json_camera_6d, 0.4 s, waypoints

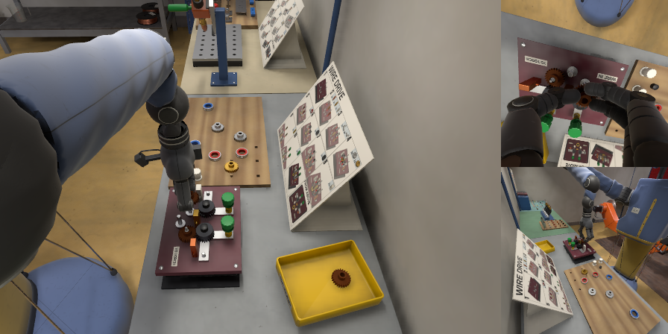R -153 71 796, -1 70 71, -20 -70 69, 9, tips 0 -18 159, 15 8 157, -15 18 161. Base. Camera 730, 1 -71 -71
{"arm": {"position": [-0.153, 0.071, 0.796], "rotation": [-0.979, 0.139, -0.151, -0.205, -0.696, 0.689], "gripper": 0.009, "thumb": [0.000, -0.018, 0.159], "index": [0.015, 0.008, 0.157], "middle": [-0.015, 0.018, 0.161]}, "base": [0.000, 0.000, 0.000]}

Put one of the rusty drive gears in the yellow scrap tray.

{"arm": {"position": [-0.070, 0.078, 0.747], "rotation": [-0.976, 0.148, -0.161, -0.218, -0.695, 0.685], "gripper": 0.000, "thumb": [0.000, -0.011, 0.155], "index": [0.015, 0.009, 0.157], "middle": [-0.015, 0.008, 0.156]}, "base": [0.000, 0.000, 0.000]}
